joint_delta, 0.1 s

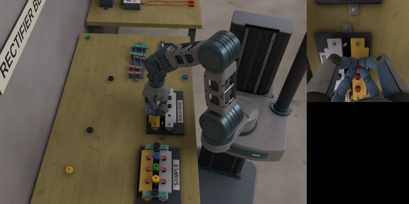R joints 23 91 5 130 0 46 6, 98 -326 70, 0 0 -100, -50 -86 0, 12, tips 0 -15 157, 16 0 157, 0 17 157, -16 0 157. Torso joints 587. Base. Camera 960 -83 1122, -64 -19 -75, -30 96 1

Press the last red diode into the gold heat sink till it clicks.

R501501501501498497499488t500508497i488500494m500487494r513500494 B500500500
